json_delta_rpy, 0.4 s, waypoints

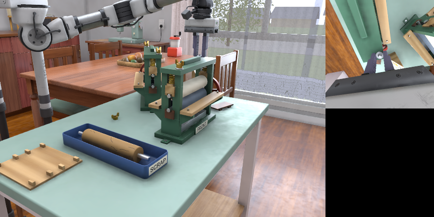R 839 112 1093, 0 0 -100, -96 29 0, 20. Base. Camera 965 -887 1229, -24 91 -33, 97 26 1

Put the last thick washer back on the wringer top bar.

{"arm": {"position": {"x": -0.2, "y": 0.0, "z": -2.9}, "grip": 0.48}}
